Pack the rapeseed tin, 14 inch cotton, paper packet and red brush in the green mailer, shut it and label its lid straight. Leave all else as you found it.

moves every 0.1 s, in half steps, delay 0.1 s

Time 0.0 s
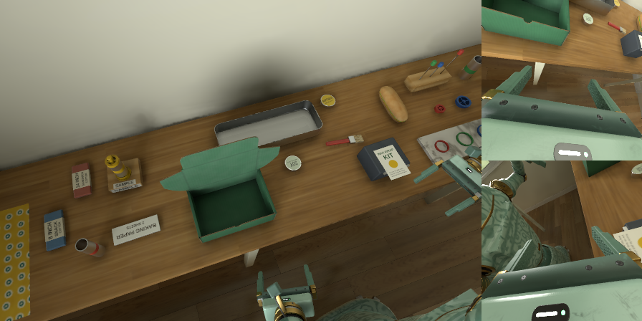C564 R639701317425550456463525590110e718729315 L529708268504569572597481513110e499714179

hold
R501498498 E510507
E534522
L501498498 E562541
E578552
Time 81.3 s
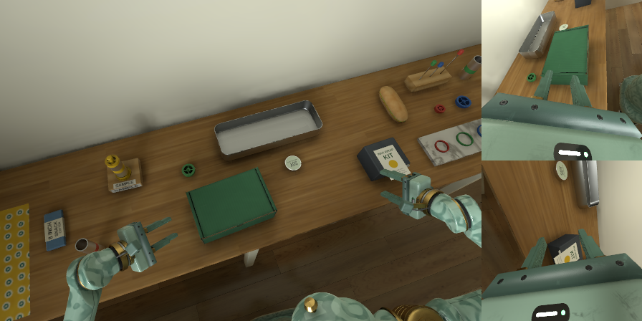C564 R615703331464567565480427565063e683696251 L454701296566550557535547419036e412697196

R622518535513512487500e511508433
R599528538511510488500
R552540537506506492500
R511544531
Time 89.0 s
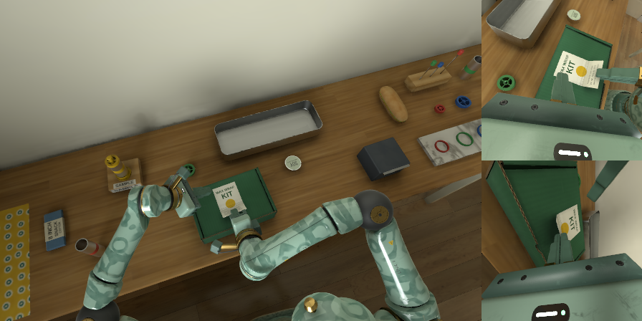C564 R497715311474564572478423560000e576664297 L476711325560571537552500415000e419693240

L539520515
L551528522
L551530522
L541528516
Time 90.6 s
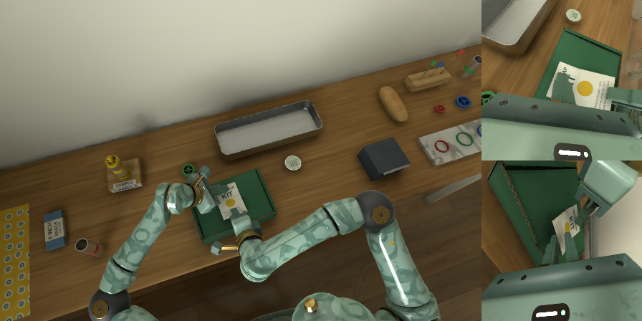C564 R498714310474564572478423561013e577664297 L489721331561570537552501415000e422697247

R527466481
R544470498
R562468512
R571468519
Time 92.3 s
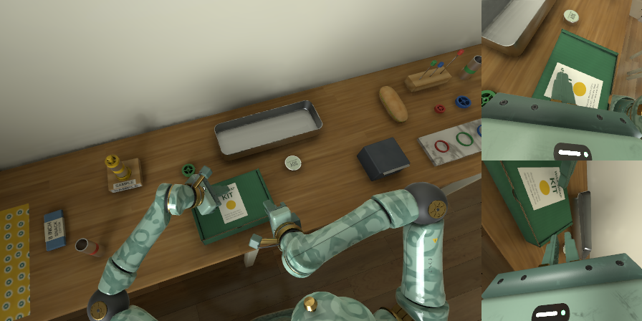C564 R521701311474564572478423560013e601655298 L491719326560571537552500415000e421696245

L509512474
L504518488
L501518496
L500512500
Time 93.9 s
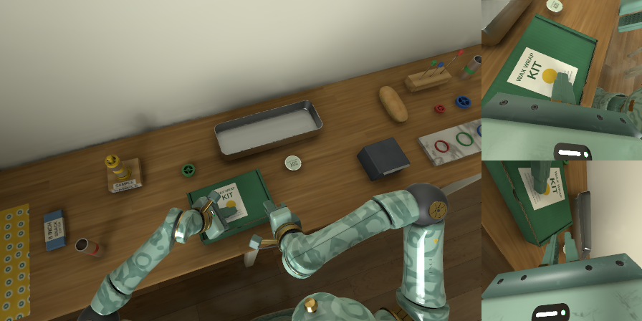C564 R521701311474564572478423560013e601655298 L496721313561570538552501415000e417697238

R499498502500500500537 L498486499
L492462494497500500513
L473446479
L449446461499500502528
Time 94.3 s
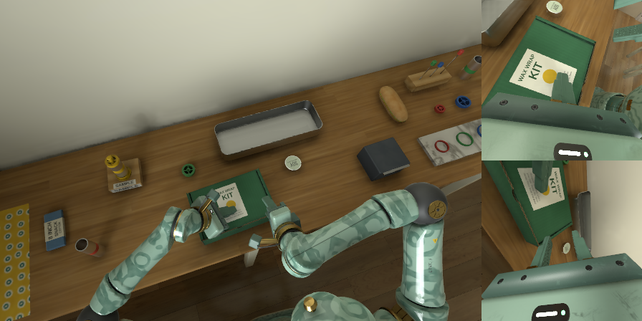C564 R521701312474564572478423560050e601655298 L494717312561570537552500415011e417695236

L434446452
L428448450500500500514
L427450447
L429450448500502500508
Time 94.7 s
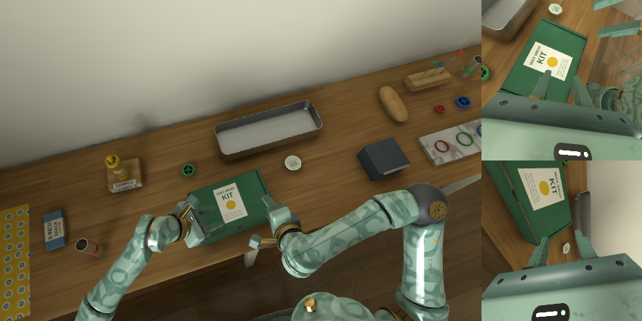C564 R521700311474564572478423560050e601655298 L482707304560571537553500415042e414693226

L440458457
L454468468
L476484482
hold
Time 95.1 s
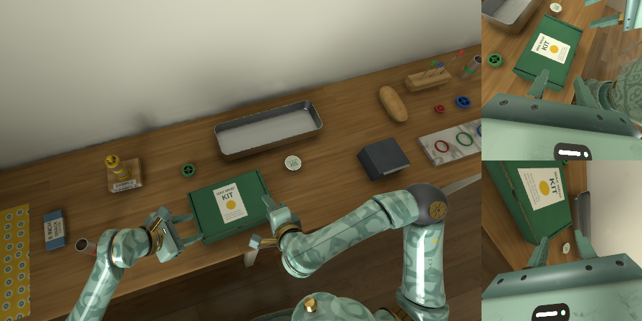C564 R521700311474564572478423560050e601655298 L469698295561570537552500415050e412693215

hold
hold
hold
hold
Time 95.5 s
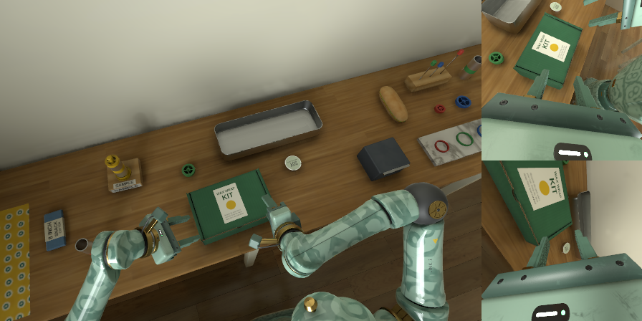C564 R521700311474564572478423560050e601655298 L468698294561571536552499415050e412693215

hold
hold
hold
hold
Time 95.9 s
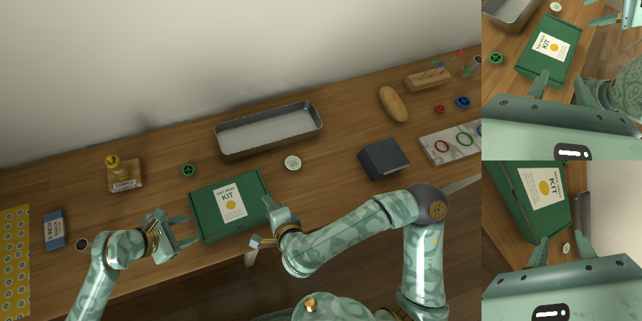C564 R521700311474564572478423560050e601655298 L468698294561571536552499415050e412693215

done
